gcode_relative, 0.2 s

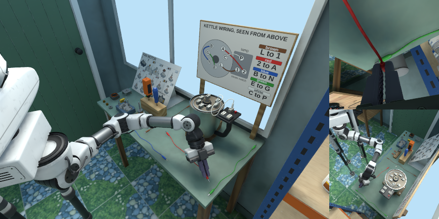R 751 -51 60, 10 -56 -82, 99 8 7, 5. Base. Camera 503 -428 726, 19 78 -60, 96 -27 -5

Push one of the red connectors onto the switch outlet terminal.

G91 G1 X18.3 Y-21.5 Z36.1 A5.7 B-1.9 C-3.0 S0.0
